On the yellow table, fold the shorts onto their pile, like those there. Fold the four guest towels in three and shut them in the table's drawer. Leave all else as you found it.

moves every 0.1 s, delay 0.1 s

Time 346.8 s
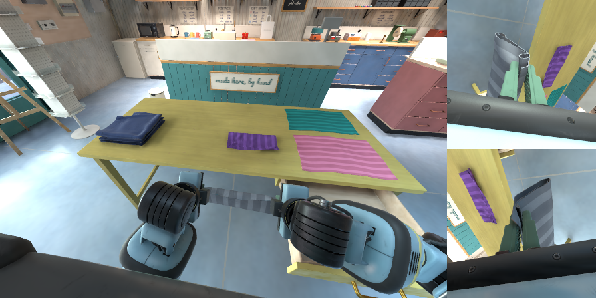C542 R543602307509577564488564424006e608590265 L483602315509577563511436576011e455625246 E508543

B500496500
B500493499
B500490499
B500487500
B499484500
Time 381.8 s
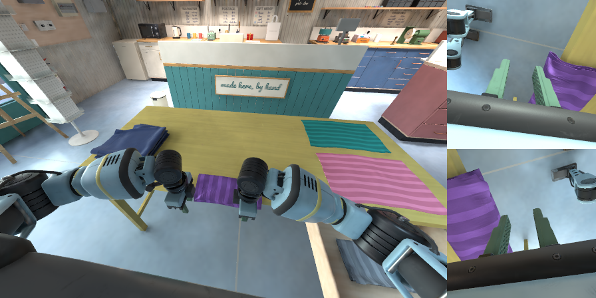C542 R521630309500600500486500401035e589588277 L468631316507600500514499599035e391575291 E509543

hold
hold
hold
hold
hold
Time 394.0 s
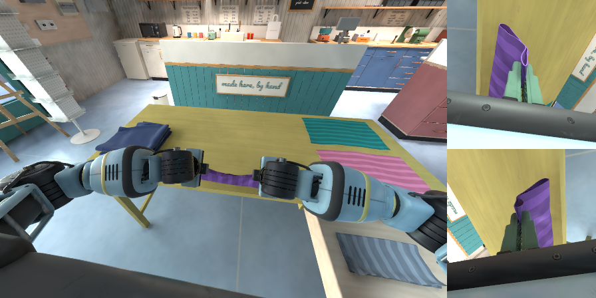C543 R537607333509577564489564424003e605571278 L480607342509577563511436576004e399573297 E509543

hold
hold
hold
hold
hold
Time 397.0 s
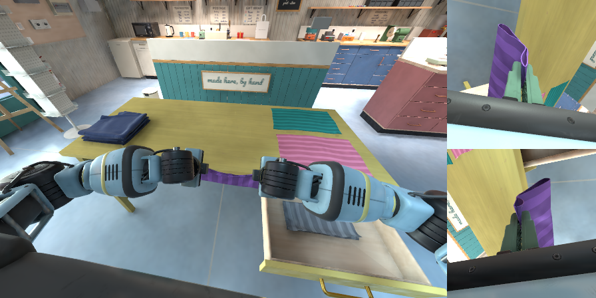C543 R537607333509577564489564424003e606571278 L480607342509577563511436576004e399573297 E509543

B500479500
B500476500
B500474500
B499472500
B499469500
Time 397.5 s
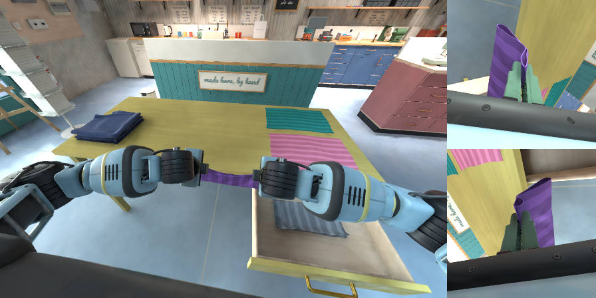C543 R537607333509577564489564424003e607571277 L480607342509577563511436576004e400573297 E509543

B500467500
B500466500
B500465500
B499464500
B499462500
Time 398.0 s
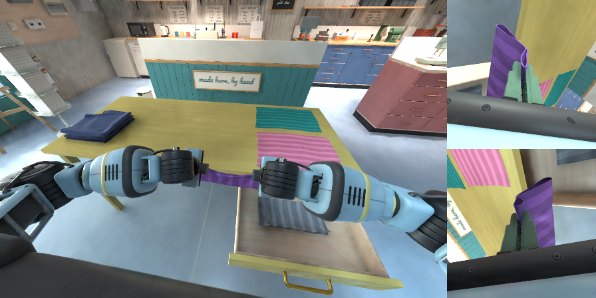C543 R536607333509577564489564424003e607571277 L480607342509577563511436576004e401573297 E509543

B499461500
B500461500
B500461500
B500462500
B499463500
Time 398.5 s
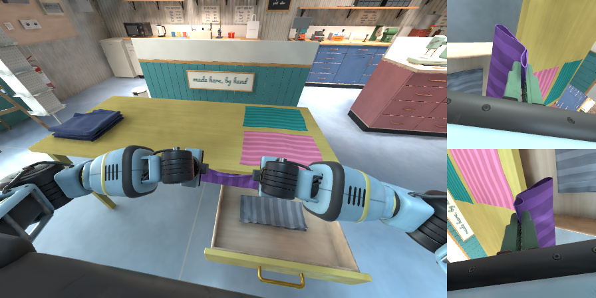C543 R536607333509577564489564424003e607571277 L479607342509577563511436576004e401573297 E509543

B499463500
B500464500
B500465500
B500466500
B499468500
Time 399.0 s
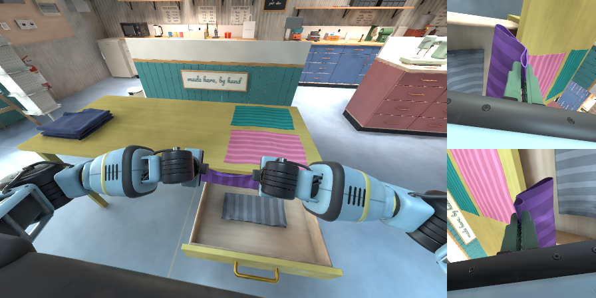C543 R536607333509577564489564424003e607571278 L479607342509577563511436576004e400573297 E509543

B499470500
B500472500
B500475500
B500477500
B500480500
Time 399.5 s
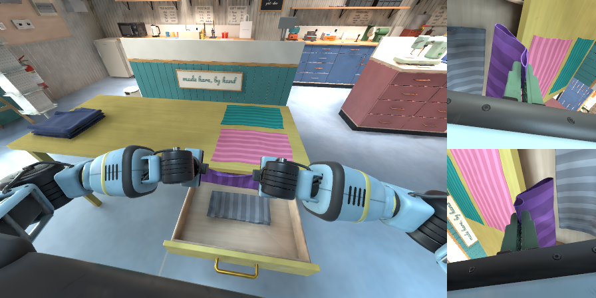C543 R536607333509577564489564424003e606571278 L479607342509577563511436576004e399573297 E509543

B500483500
B500486500
B500489500
B499492500
B499495500
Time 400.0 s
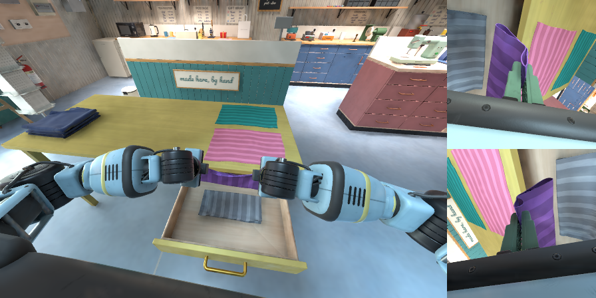C543 R536607333509577564489564424003e606571278 L479607342509577563511436576004e399573297 E509543

hold
hold
hold
hold
hold
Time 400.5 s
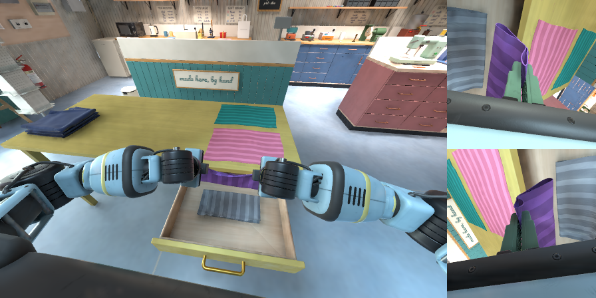C543 R537607333509577564489564424003e606571278 L480607342509577563511436576004e399573297 E509543

hold
hold
hold
hold
hold
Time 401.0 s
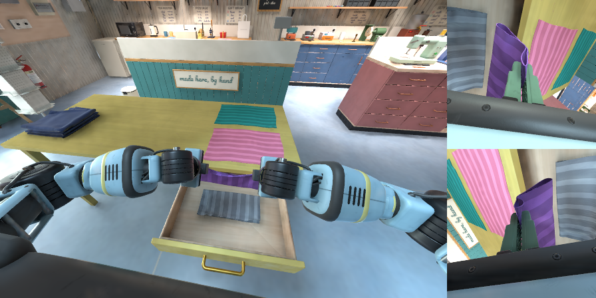C543 R536607333509577564489564424003e605571278 L480607342509577563511436576004e399573297 E509543

hold
hold
hold
hold
hold
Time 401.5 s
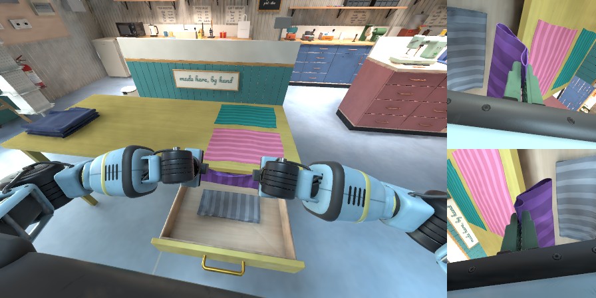C543 R536607333509577564489564424003e605571278 L480607342509577563511436576004e399573297 E509543

R501503505 L501504505
R502508510 L502508510
R502513516 L503513515
R502516519 L503516518
R503518519 L503519519
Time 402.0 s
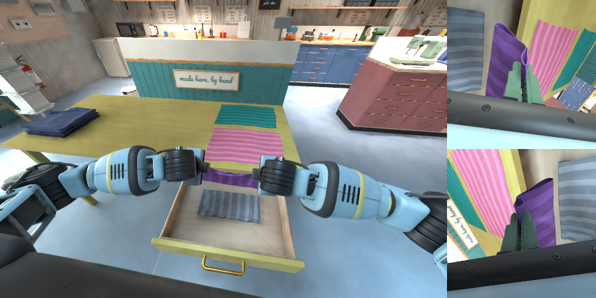C543 R537611339509577563489564424003e604573278 L480611347509577563511436576004e400574297 E509543

R503519518 L503520517
R502520516 L503520515
R502521514 L503521513
R502522512 L502522512
R501523511 L502522511
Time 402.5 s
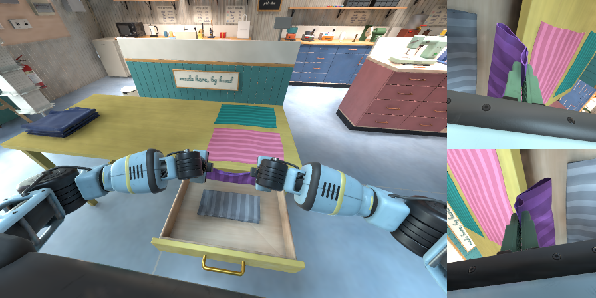C543 R539623348509577563489564424003e602577277 L482623355509577563511436576004e404579297 E509543

R501524510 L502524510
R501524508 L502525508
R501521506e496505500 L501520506
R501515504 L501515503e504503500
R500507502 L500507502
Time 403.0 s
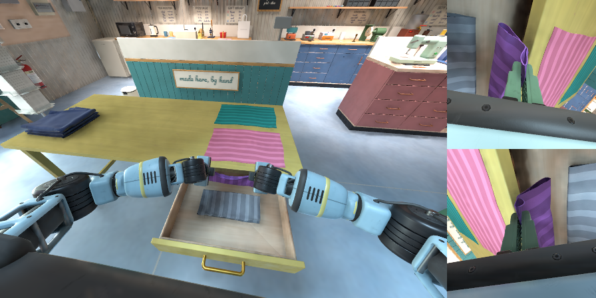C543 R539635352509577564489564424003e599581277 L482635360509577563511436576004e407583296 E509543

hold
hold
hold
hold
hold
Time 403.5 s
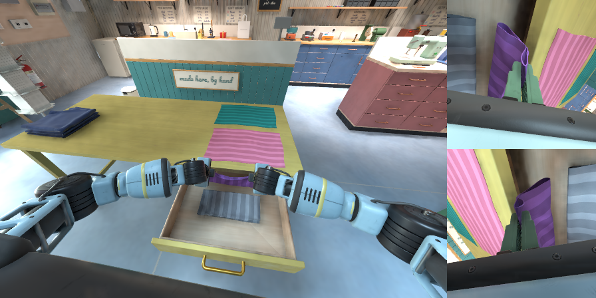C543 R539636353509577564489564424003e598581277 L482636360509577563511436576004e407583296 E509543

hold
hold
hold
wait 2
R500503497 L500503498
R500506495 L500507495
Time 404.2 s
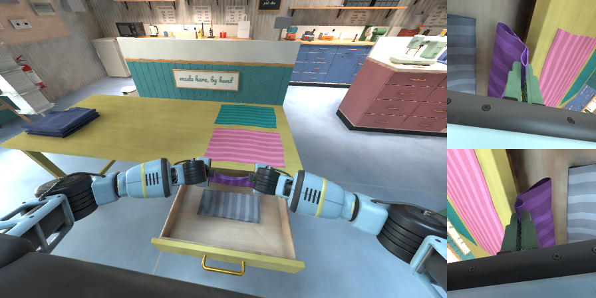C543 R539636352509577564489564424003e599582277 L482636360509577563511436576004e407583296 E509543

R499510492 L499511491500499500500
R499513489500499500500 L498513490
R499514488 L498514488
R499514488 L499513488
R499514488 L499514488
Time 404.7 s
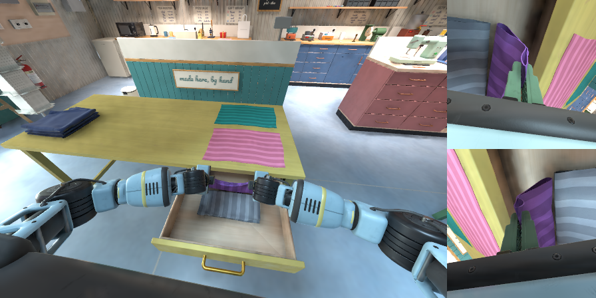C543 R539643347508577564490564424003e599586274 L482643354509577564510436576004e406587293 E509543

R499513488 L498513488
R498513487 L498513487
R498513487 L498513487
R498513487 L498513487
R498513486 L498513487
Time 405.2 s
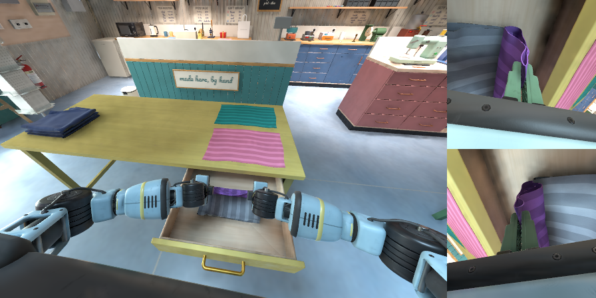C543 R538650340508577564490564424003e600590271 L481651347509577564510436576004e405591290 E509543

R498513487 L498512487
R498513487 L498513486
R498512487499500500500 L498513486
R498513486 L498513487499500500500
R498512486499500500500e500505496 L498512487e498503497
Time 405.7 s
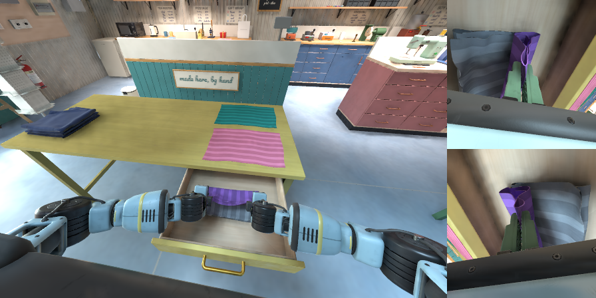C543 R537657332508577563490564424003e600594267 L480658340509577563510436576004e404595286 E509543

R498512485e500504496 L498512486499500500500
R498510485499500500500 L498510485499500501500
R498510485498500500500 L498509484
R498507487 L498507487498500500500
R499504490499500500500 L498505491
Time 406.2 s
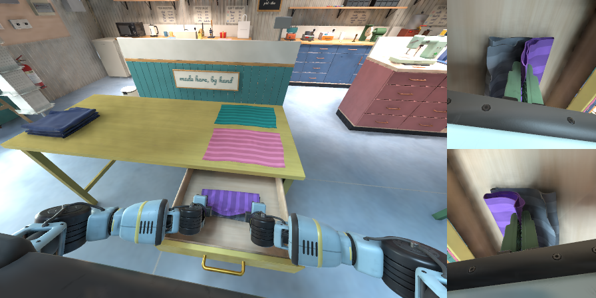C543 R536663324509578562490562422003e600597265 L479663332508578562511438578004e402597283 E509543

R500502495499500500500 L499502495
R500501499
hold
hold
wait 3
R499500499500500501523 L501499499500500500522
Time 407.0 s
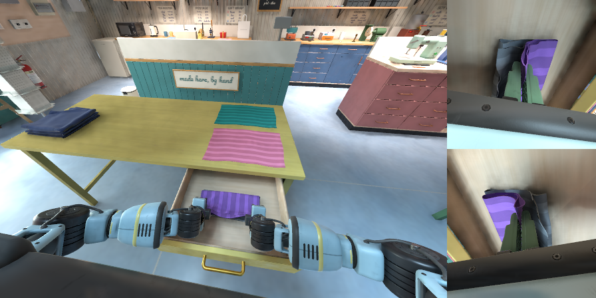C543 R536663323509579561490562422003e600597264 L478664331508579561511438578004e402597283 E509543

R499499499
R500499498 L500499498
R500499498499501500500 L500498498499500500500
R500498498 L500498498
R499497498499500500500 L499498498499500500500
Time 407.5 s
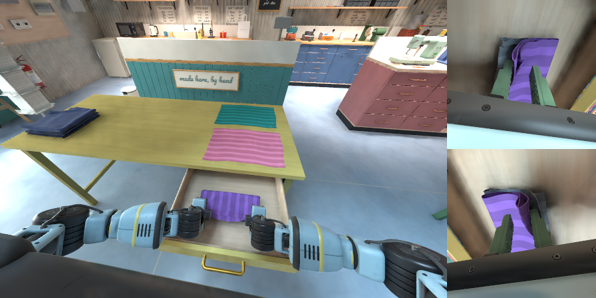C543 R535663322508579560489561421026e600597264 L479663330508579560511439579026e402597283 E509543

hold
L500499500
hold
hold
R500497496498500500500 L499497497498501501500
R499493492495500501500 L498493493495501501500
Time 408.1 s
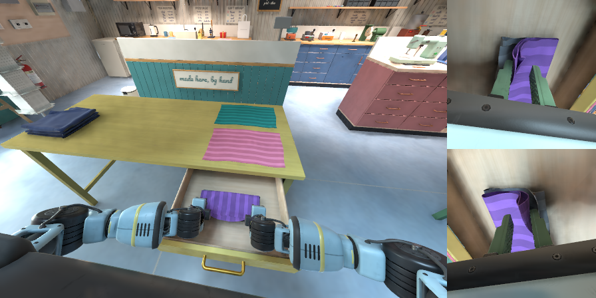C543 R535662321508581559489559420026e600597264 L478662329508580559511441580026e401597283 E509543

R499489490493500501500 L498488490493500501500
R499486489492500501500 L497485489491500502500
R499482489491500501500 L498482489491500502500
R499481491491500501508 L499481491491500501508
R499480494491500501500 L499481494491500501500
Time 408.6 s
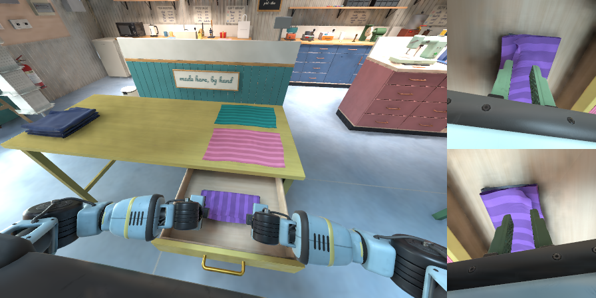C543 R534653316506589546488546412034e603593266 L478653323507589546513454588027e399592286 E509543

R500481497491500501500e503487510 L499481497491500502500
R500480500491500501500 L500480500491500502500
R500480501491500501500 L500480502492500501500
R500480502492500501500 L500480502492500501500e503486511
R500480503492500501500 L500480502491500502500
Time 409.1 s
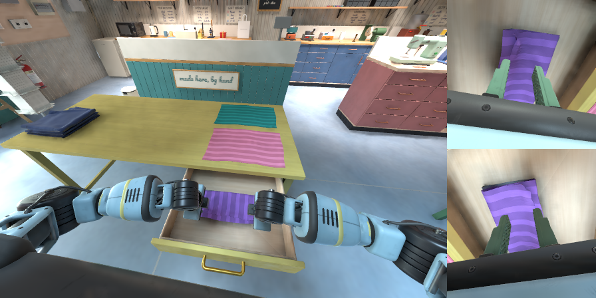C543 R534642315504595531487531406034e604586271 L477642323504595531513469594034e400585291 E509543

R501480503491500501500 L501480504491500502500
R501480504491500502500 L501481504491500502500
R501481504491500502500 L500481505491500501500
R500481505490500501500 L500481505491500501500
R500485505492500500500 L501485504492500501500
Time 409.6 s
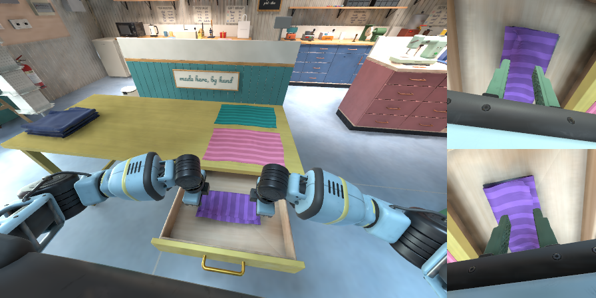C543 R535631317502599513486514402034e602580275 L478631325502599514514486598034e403579296 E509543

R500489503495500501500 L501490504494500501500
R501494501497500501500 L500494502
R501498501 L500498500
hold
hold
hold
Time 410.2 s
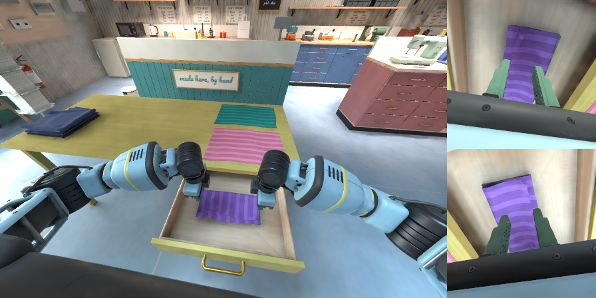C543 R535628318501600508486508401034e602579277 L478628326501600508514492599034e404578298 E509543

B500498501
B499495502
B499491503
B499488505
B499485506
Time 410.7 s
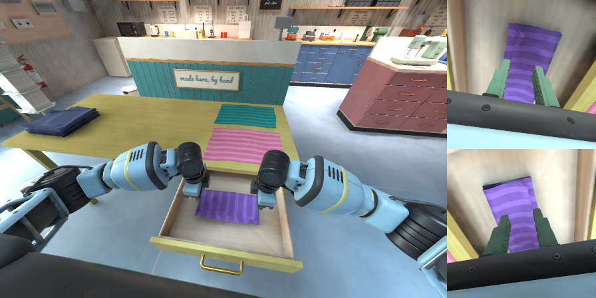C542 R535628318501600508486508401034e602579277 L478628326501600508514491599034e404578298 E509543

B499482507
B498479509
B498476510
B498473511
B497471512
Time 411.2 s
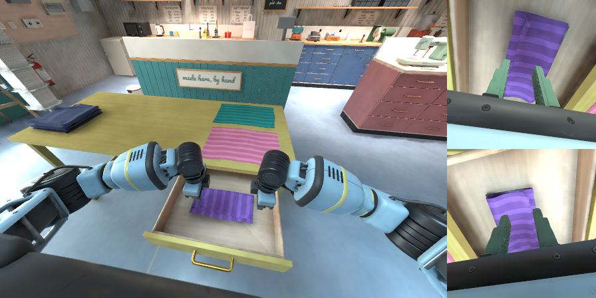C542 R535628318501600508486508401034e602579277 L478628326501600508514491599034e404578298 E509543

B497469512
B497467513
B498465514
B498464515
B497463515
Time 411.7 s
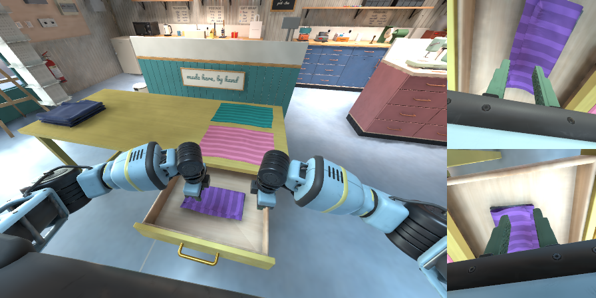C543 R535628318501600508486508401034e602579277 L478628326501600508514491599034e404578298 E509543

B497462515
B497461516
B497461516
B497462515
B497463515
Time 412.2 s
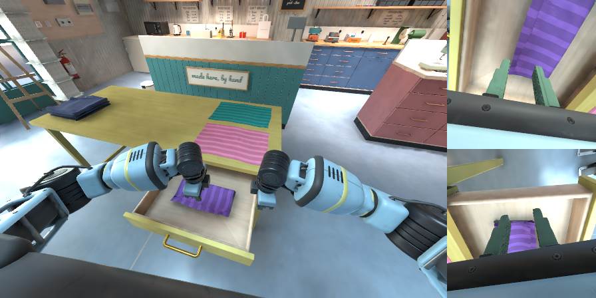C543 R535628318501600508486508401034e601579277 L478628326501600508514491599034e404578298 E509543

B497463515
B497464515
B497465514
B497467513
B498470512
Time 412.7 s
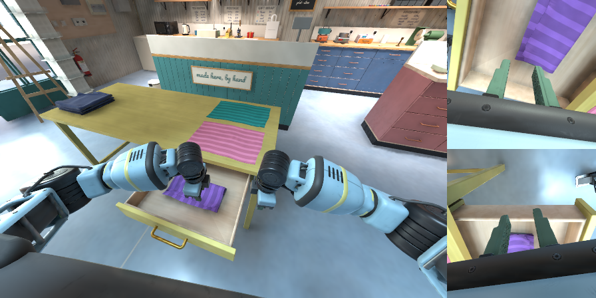C543 R535628318501600508486508401034e601579277 L478628326501600508514491599034e404578298 E508543

B498472512
B498474511
B498477509
B498479508
B498482507
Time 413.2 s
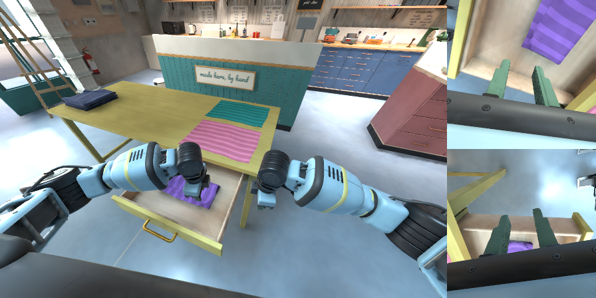C543 R535628318501600508486508401034e602579277 L478628326501600508514491599034e404578298 E508543

B499486506
B499489505
B499492503
B500496502
B500498501
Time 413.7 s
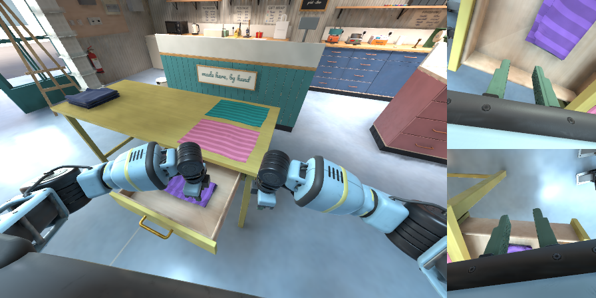C542 R535628318501600508486508401034e601579277 L478628326501600508514491599034e404578298 E509543

B500498503
B501495506
B502491510
B503487514
B504485518
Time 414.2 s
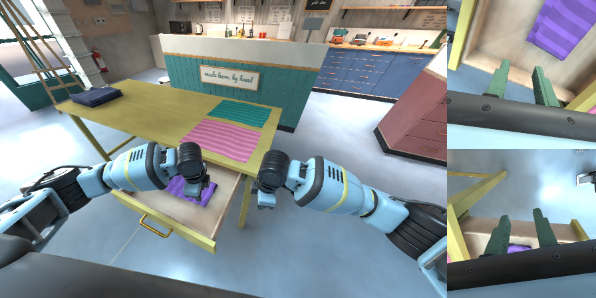C543 R535628318501600508486508401034e602579277 L478628326501600508514491599034e404578298 E509543

B504482522
B505479525
B506476528
B506474531
B507472534
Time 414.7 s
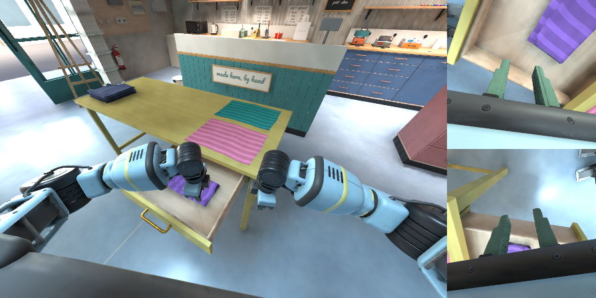C543 R535628318501600508486508401034e602579277 L478628326501600508514491599034e404578298 E509543

B508470536
B508468538
B508466540
B509465542
B510464544
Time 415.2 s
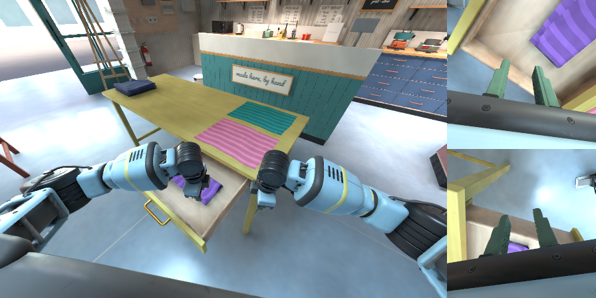C542 R535628318501600508486508401034e602579277 L478628326501600509514491599034e404578298 E509543

B510463545
B510462545
B510461546
B510462546
B510462546
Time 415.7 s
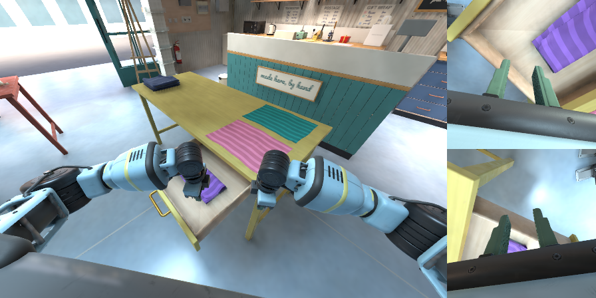C542 R535628318501600508486508401034e601579277 L478628326501600509514491599034e404578298 E509543

B510462546
B509463544
B509464543
B509465542
B509466541
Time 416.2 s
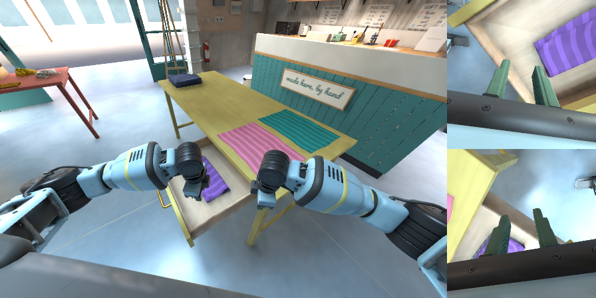C542 R535628318501600508486508401034e602579277 L478628326501600509514491599034e404578298 E509543

B508468538
B507470536
B507473533
B506475530
B506477527
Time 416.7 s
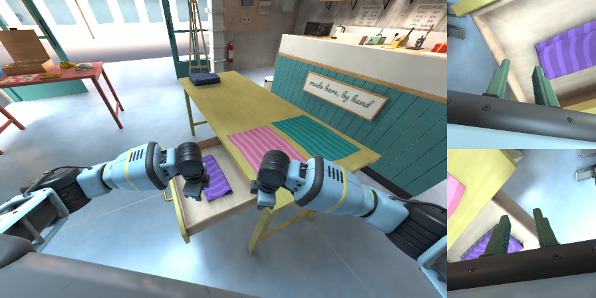C543 R535628318501600508486508401034e602579277 L478628326501600508514491599034e404578298 E509543

B505479525
B504482521
B503485518
B503489514
B502492510
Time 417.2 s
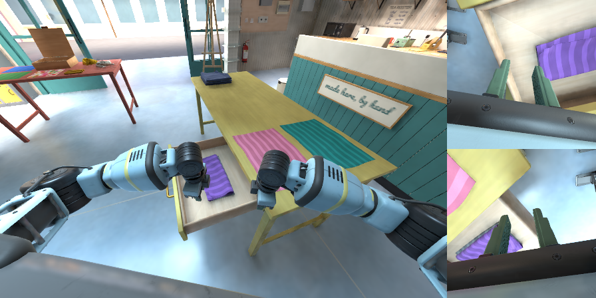C542 R535628318501600508486508401034e601579277 L478628326501600508514491599034e404578298 E509543

B501495506
hold
B501498501
B501496502
B502493504
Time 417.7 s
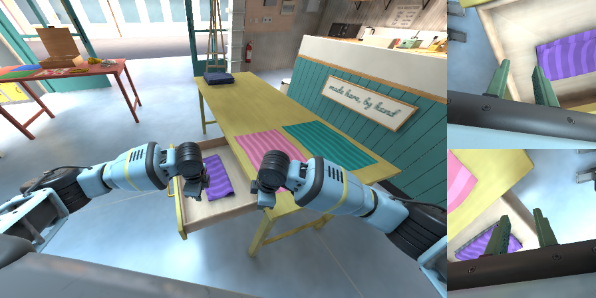C543 R535628318501600508486508401034e602579277 L478628326501600508514491599034e405578298 E509543

B503490505
B505487507
B506485508
B506482510
B507480511
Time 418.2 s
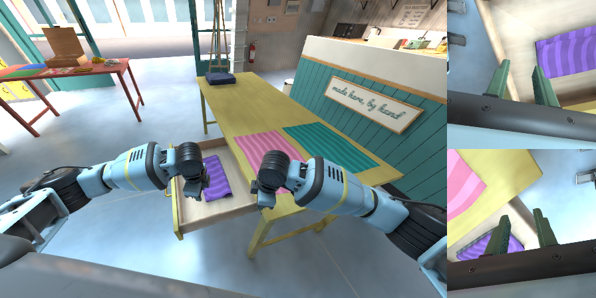C543 R535628318501600508486508401034e602579277 L478628326501600508514492599034e404578297 E509543

B508477512
B509475513
B509473514
B510471516
B511469517
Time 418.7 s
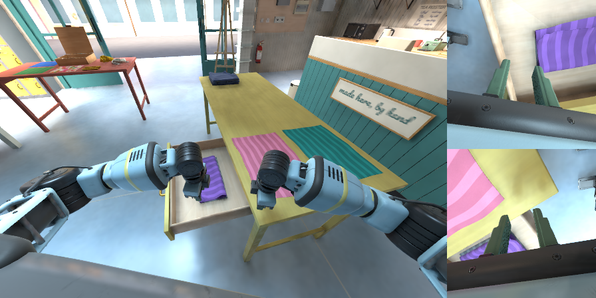C543 R535628318501600508486508401034e602579277 L478628326501600508514491599034e404578298 E509543

B512467518
B512466518
B513465519
B513464519
B513463520
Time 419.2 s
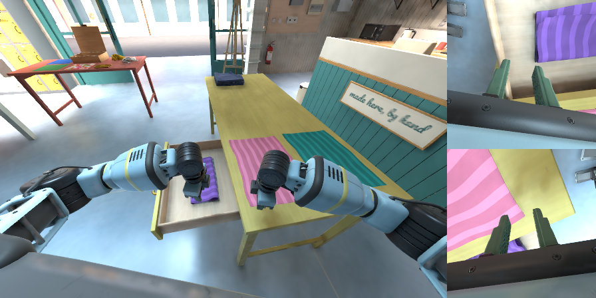C542 R535628318501600508486508401034e602579277 L478628326501600508514491599034e404578298 E509543

B513462520
B514461521
B514461521
B514462521
B514462521
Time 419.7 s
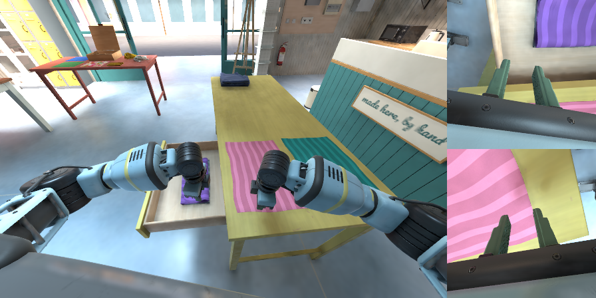C543 R535628318501600508486508401034e601579277 L478628326501600508514491599034e404578298 E509543

B514462520
B513462520
B513463520
B513464520
B513466518
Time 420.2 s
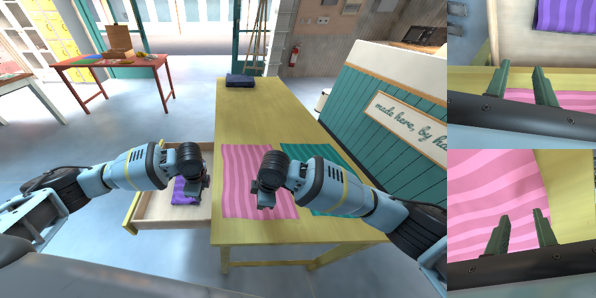C542 R535628318501600508486508401034e601579277 L478628326501600508514491599034e404578298 E509543

B512467517
B511468517
B510470516
B510472515
B509474514
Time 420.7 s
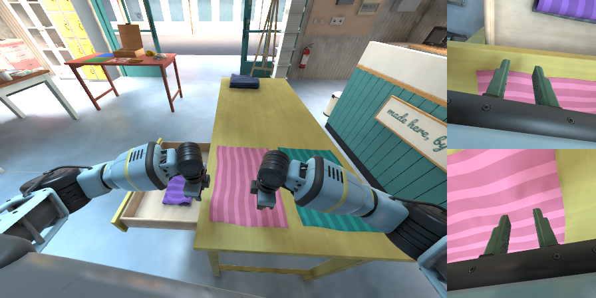C542 R535628318501600508486508401034e601579277 L478628326501600508514491599034e404578298 E509543

B508477513
B508479512
B507481510
B505483508
B504486507
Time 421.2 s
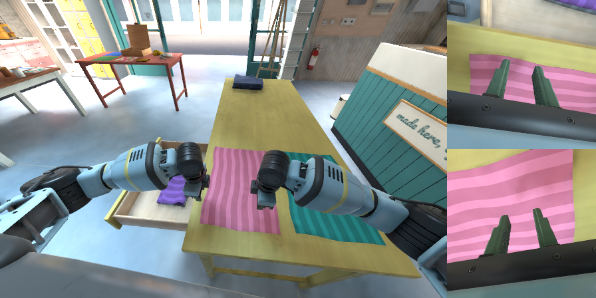C543 R535628318501600508486508401034e601579277 L478628326501600508514492599034e404578297 E509543

B504489506
B503492504
B502495503
hold
hold
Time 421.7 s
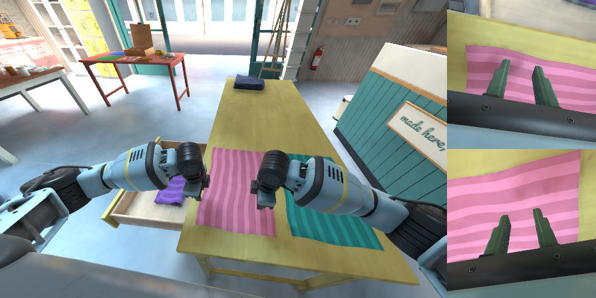C543 R535628318501600508486508401034e601579277 L478628326501600508514492599034e404578297 E509543

hold
hold
hold
hold
B501500500
B503500501
